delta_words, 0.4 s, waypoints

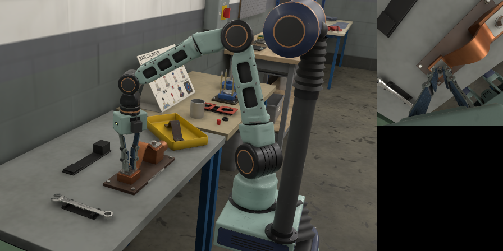R -156 632 1220, 0 100 -1, 79 1 61, 16. Base. Camera 704, 2 37 93, 100 -7 0

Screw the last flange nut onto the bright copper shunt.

R left 1 down 2 away 1 cw 45 close 7 B500500500
